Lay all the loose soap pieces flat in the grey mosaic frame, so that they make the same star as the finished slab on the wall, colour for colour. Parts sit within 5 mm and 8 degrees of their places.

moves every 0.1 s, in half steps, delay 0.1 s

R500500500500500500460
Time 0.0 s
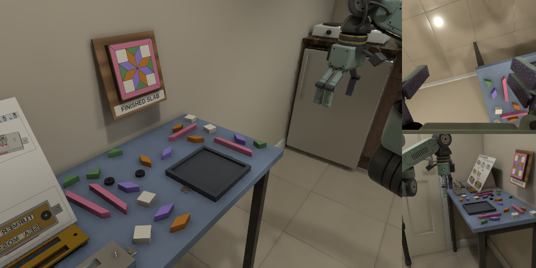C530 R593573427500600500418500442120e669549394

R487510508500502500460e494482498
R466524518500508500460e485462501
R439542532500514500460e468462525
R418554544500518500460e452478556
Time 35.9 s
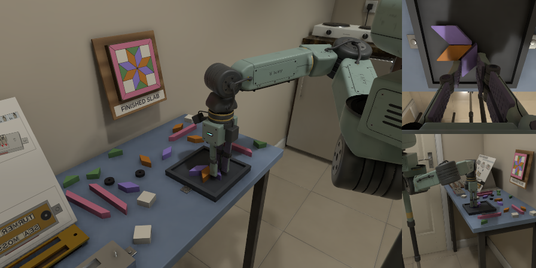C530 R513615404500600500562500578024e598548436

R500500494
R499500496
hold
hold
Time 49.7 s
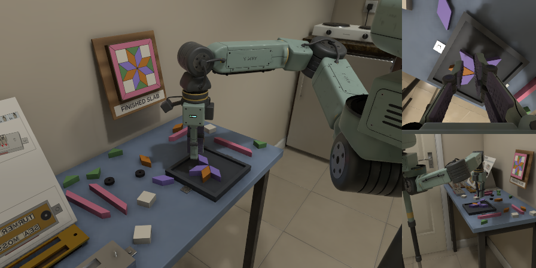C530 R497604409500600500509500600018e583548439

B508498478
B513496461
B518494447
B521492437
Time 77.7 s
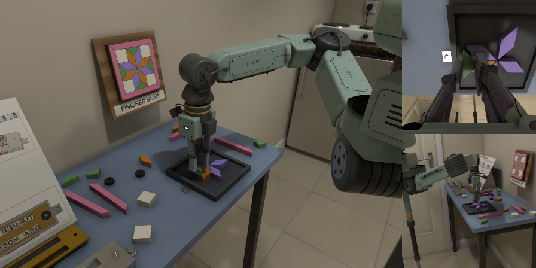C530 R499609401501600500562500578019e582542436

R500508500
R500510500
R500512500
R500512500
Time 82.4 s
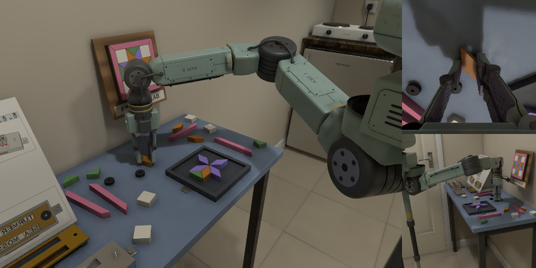C530 R460618421500600500593500538024e550548434

hold
hold
R500480500
R504460499500502500500
R519454500500512500500
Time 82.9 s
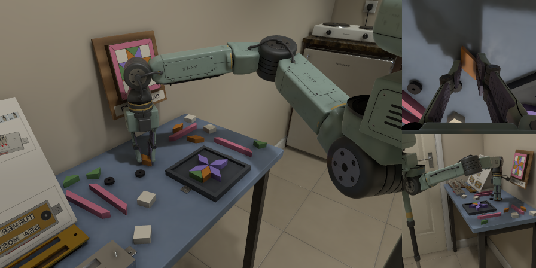C530 R461613421500600500593500537024e550546433

R542464499500526500500e540480505
R570472500500544500500e568498517
R591480499500556500500e586504520
R600490498498562499500e594516521
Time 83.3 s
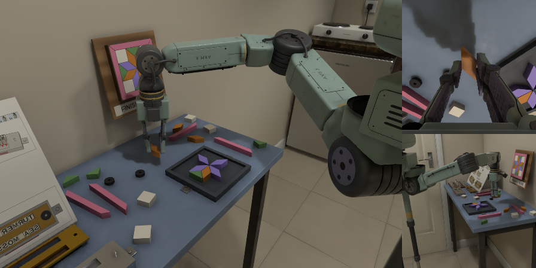C530 R473608421499600501599501510024e563544436

R602494498499562497500e595508513
R604500499499564497500
R604502499499564497500
R596504496498560499500e594510496
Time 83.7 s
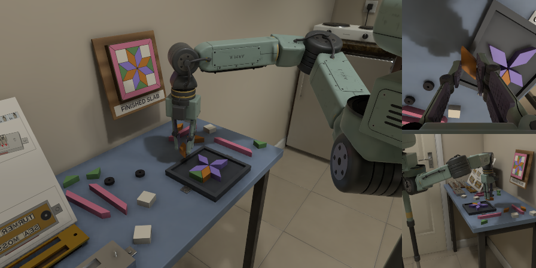C530 R497607421499600501592501462024e584543436

R587506498498554499500e585526497
R568510500499542497500
R547510499499530497500
R523508499
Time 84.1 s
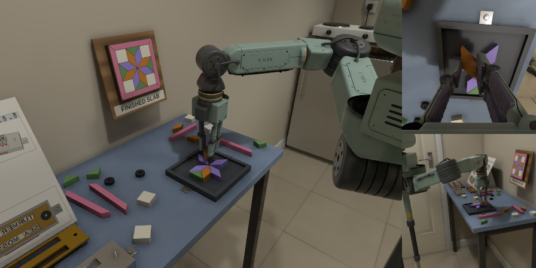C530 R509609420500600500578500438024e598546435

hold
R500500500
R500500500500500500500
R500500500
R500504500
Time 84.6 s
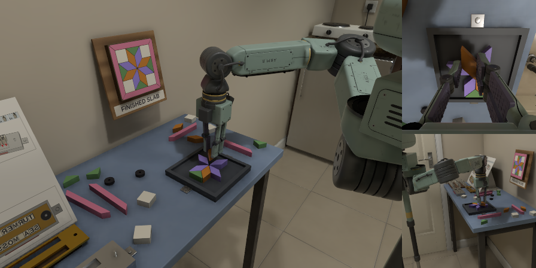C530 R510609420500600500578500438024e599546435

R502506501
R501510503
R501510503
R500512500
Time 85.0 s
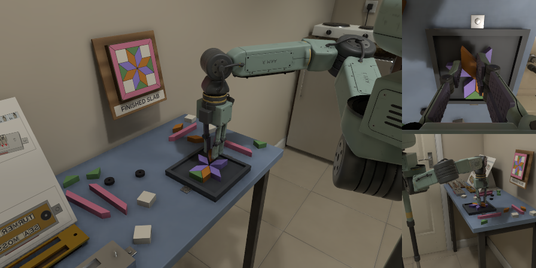C530 R510611421500600500578500438024e599547435

R501512498
R499512497
R499510496
R498506493
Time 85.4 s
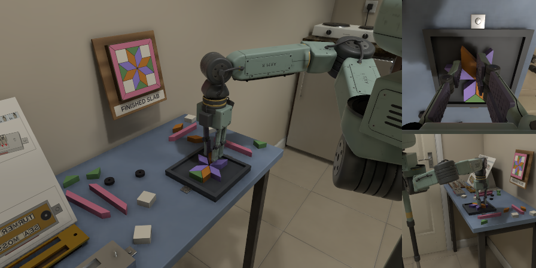C530 R510613420500600500578500438024e599548435

R498504493
hold
hold
hold
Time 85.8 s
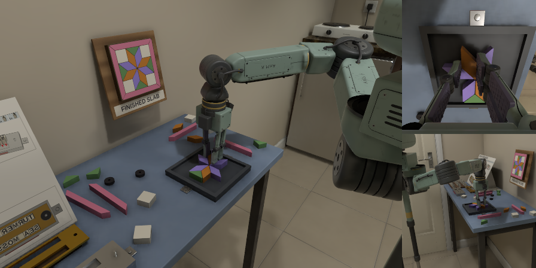C530 R509614419500600500578500438024e598548435

R500498500500500500510
R500498500500500500507
hold
hold
hold
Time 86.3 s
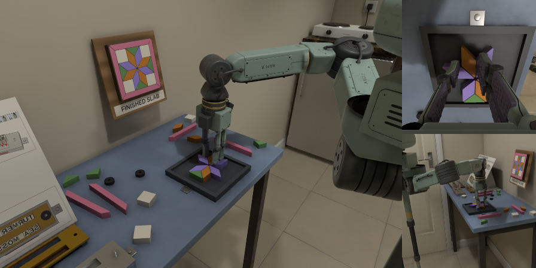C530 R509614419500600500578500438031e598548435

hold
R500492500500500500505
R496484501
R474484496
R445490488
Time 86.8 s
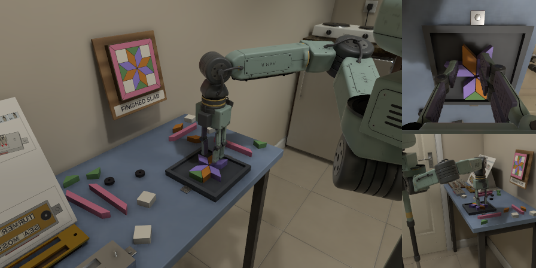C530 R506611419500600500578500438036e597546435

R412496479
R390496476
R381498472e374504504
R376500473
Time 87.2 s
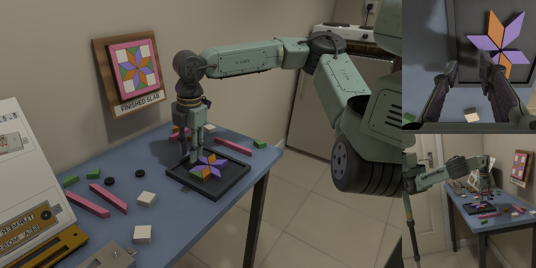C530 R484610414501600500578499438036e574545437

R376502473
R374500472
R377500471
R376500473501498503500
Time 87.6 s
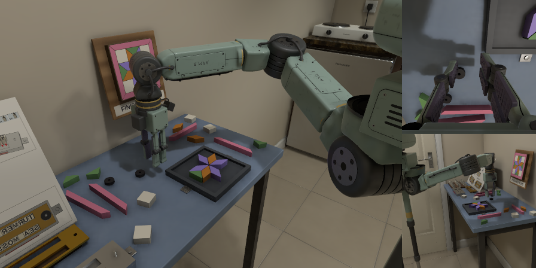C530 R459610408501600500578499438036e548547433

R378500474
R376500473
R376500473
R378502474
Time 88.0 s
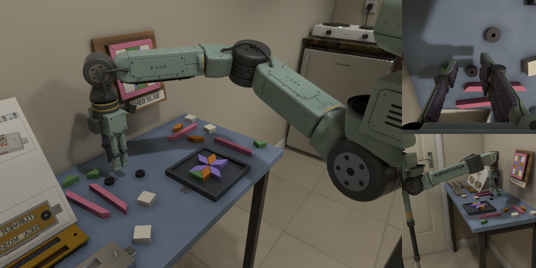C530 R434610403501600500579499438036e525550421

R384504476
R393508479501498503500
R421510484
R444510490
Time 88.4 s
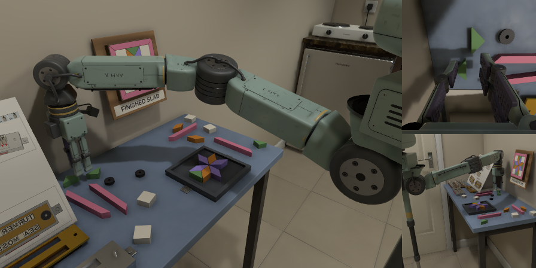C530 R415612399501600500579499439036e505556403

R473508497
hold
hold
hold
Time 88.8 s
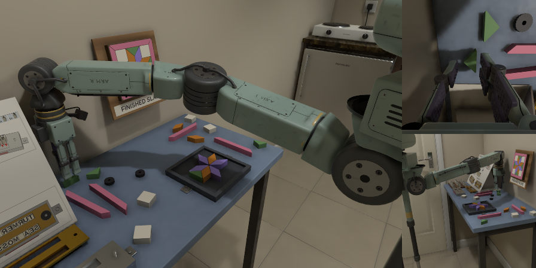C530 R413613399500600500579500439036e503557400

R501510498
R501522496
R503528497
R502524501
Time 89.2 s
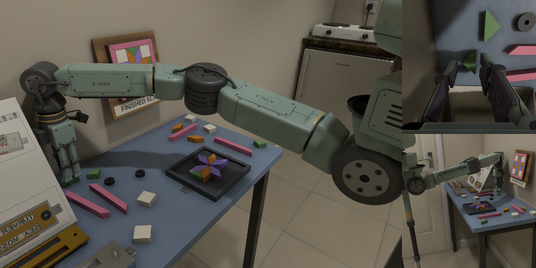C530 R413617398500600500579500439036e503558401

R500516500
hold
R500500500
hold
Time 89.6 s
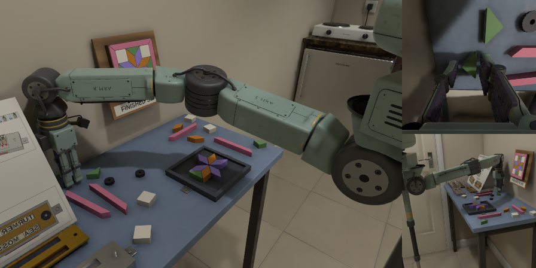C530 R413618398500600500579500439036e503559401

hold
hold
R500500500500498500481
hold
hold
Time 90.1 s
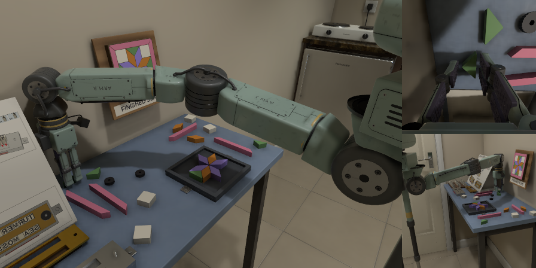C530 R413618398500600500580500440024e503559401

hold
hold
hold
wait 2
R500480500
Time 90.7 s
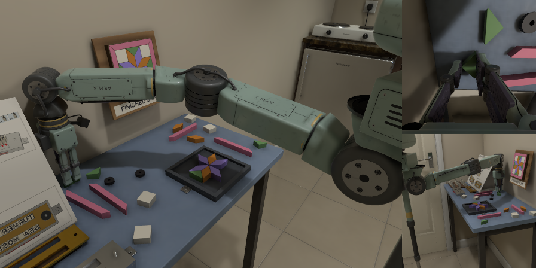C530 R413618398500600500580500440023e503559401

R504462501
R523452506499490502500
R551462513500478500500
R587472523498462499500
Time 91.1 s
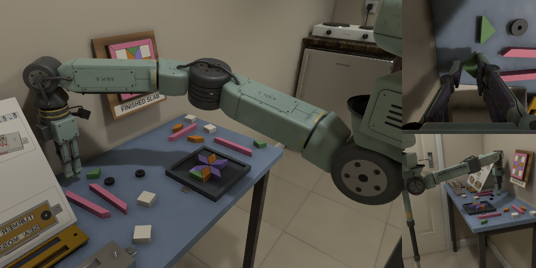C530 R418610399499600501584501446023e508554406

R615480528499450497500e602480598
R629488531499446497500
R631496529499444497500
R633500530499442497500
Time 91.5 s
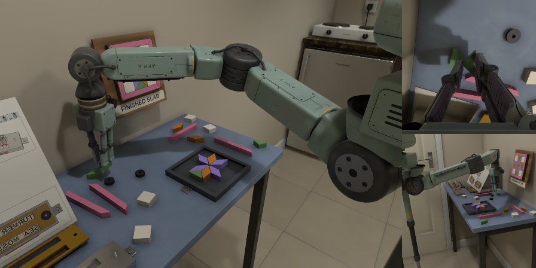C530 R446607406499600501599502484017e531550425

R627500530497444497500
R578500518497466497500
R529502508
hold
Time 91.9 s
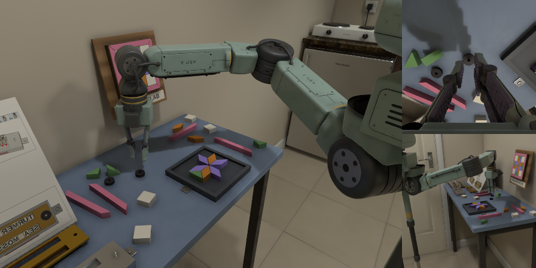C530 R459607409499600500600501504017e547550433

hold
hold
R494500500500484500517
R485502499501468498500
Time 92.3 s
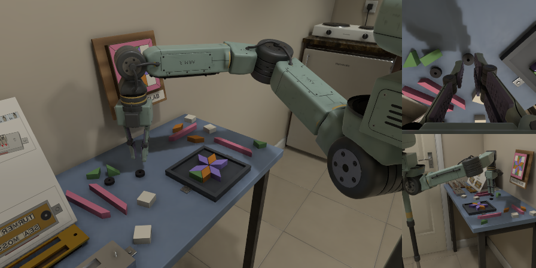C530 R458607409500600500599500511021e546550433

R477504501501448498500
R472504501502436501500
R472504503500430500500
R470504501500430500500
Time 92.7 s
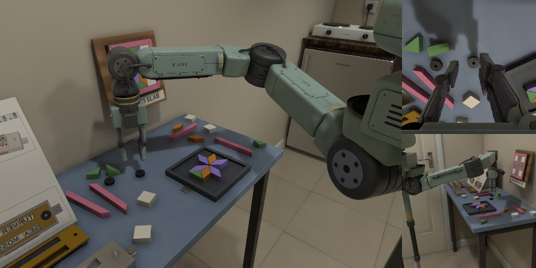C530 R453608410501600500585500553034e541553431

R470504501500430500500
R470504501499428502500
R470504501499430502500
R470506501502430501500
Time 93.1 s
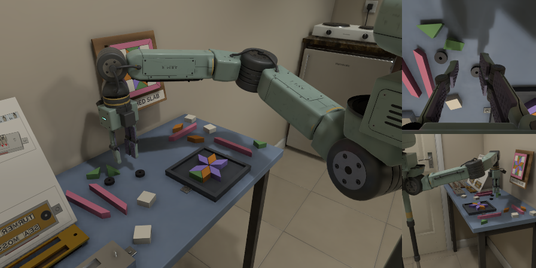C530 R447609410500600499554500584034e535555429

R470504501502430501500
R470504501500430500500
R470504501500428500500
R470506501500430500500
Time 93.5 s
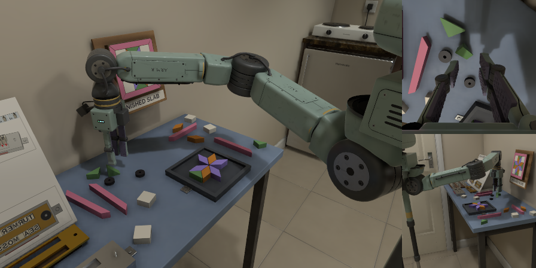C530 R440610410500600500500500600034e529557426

R472504501499434502500
R474504502499440502500
R481502500502454501500
R487502500502468501500
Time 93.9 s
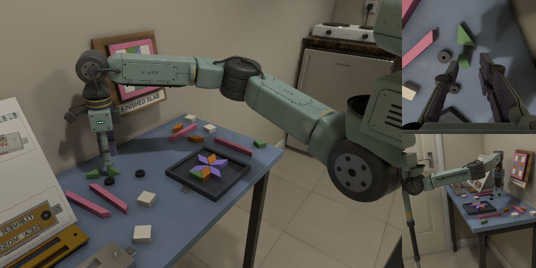C530 R436611410500600500463500593034e525559424

R494500500500484500500
hold
hold
hold
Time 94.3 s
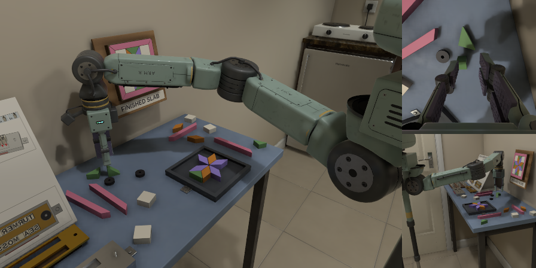C530 R435611410500600500459500591034e524559423

hold
hold
R501500498
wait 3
R497508501500498500500
R497516501
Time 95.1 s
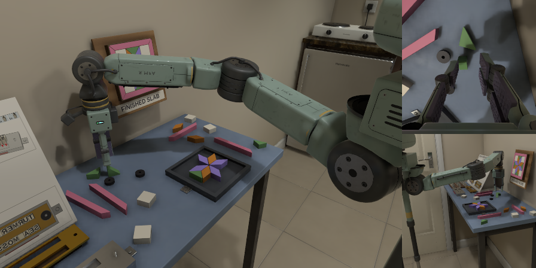C530 R435611410500600500458500591034e524559423

R499520502
R500514500
R501508498
hold
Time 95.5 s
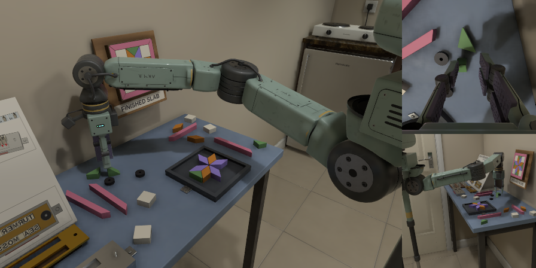C530 R435613410500600500458500591034e524560423

R503508497
R504508493
R505508491
R506506489
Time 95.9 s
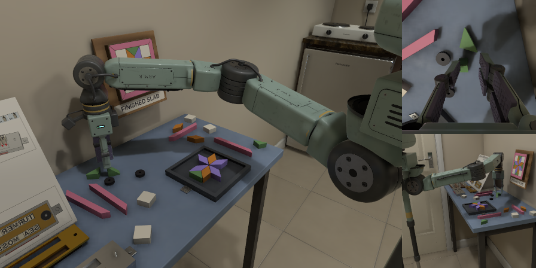C530 R436613408500600500458500591033e524561424

R506506489
R506506489
R506506489
R506506489
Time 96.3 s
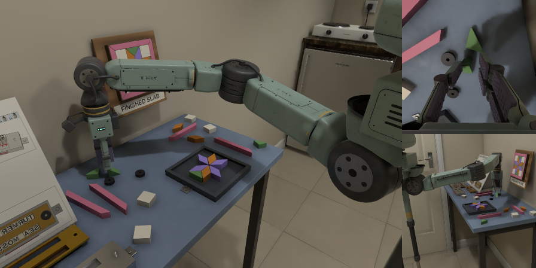C530 R437614406500600500458500591032e525561424

R505508491
R503508491
R503510491
R504508489
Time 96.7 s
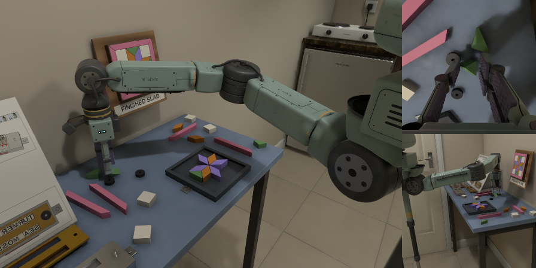C530 R438615404500600500458500591034e525561424

R507502485
R508496484
R506480487
R502466494
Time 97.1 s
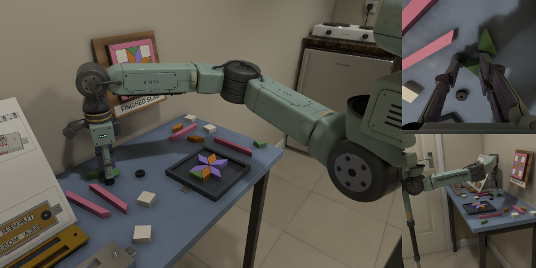C530 R439614401500600500458500591034e526560425

R501472498
R500490500500500500500
hold
hold
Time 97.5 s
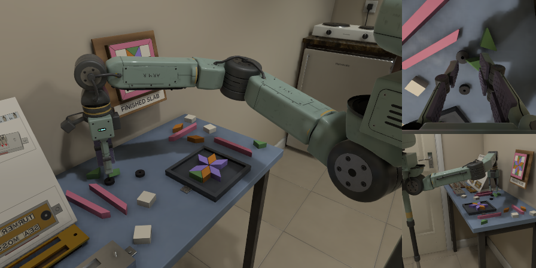C530 R439611401500600500458500591034e526559424

R500500506500520500521
R501500515500542500500
R502500520500552500500
R501502517500548500500e505504504
